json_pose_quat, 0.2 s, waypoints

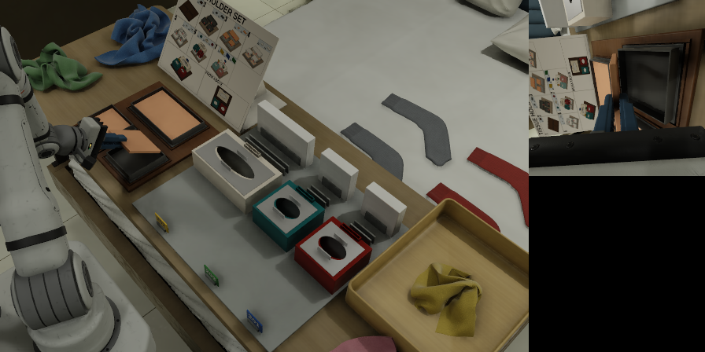R 402 421 107, 82 1 -58, -58 -1 -82, 7. Camera 32 -579 1145, 43 49 -76, 76 -66 0
{"arm": {"position": [0.402, 0.421, 0.107], "rotation": [0.329, -0.632, 0.624, -0.322], "gripper": 0.007}}

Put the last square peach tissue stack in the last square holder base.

{"arm": {"position": [0.403, 0.421, 0.093], "rotation": [0.329, -0.632, 0.624, -0.323], "gripper": 0.000}}
